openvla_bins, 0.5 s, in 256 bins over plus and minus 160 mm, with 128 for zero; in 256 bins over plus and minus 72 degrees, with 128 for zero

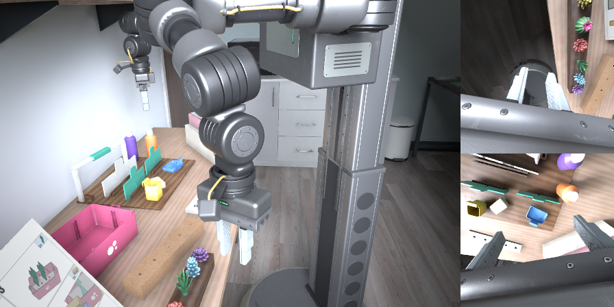R -322 -191 1260, 4 92 40, -26 -38 89, 110. L 8 163 553, 4 92 40, -82 -20 53, 30. Camera 604, -4 -92 -40

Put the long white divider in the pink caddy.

135 123 139 128 130 129 255 118 126 134 128 130 129 69
